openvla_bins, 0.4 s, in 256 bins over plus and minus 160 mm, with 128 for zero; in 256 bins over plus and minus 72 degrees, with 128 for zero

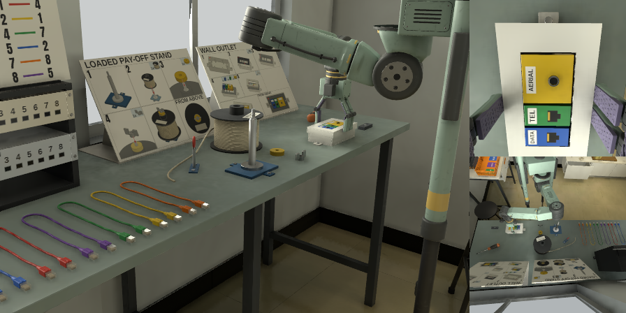R 312 -101 1681, -1 95 31, 78 21 -59, 95. Base. Camera 464, 1 -95 -31

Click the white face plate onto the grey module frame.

128 128 128 128 128 128 235 128 128 128
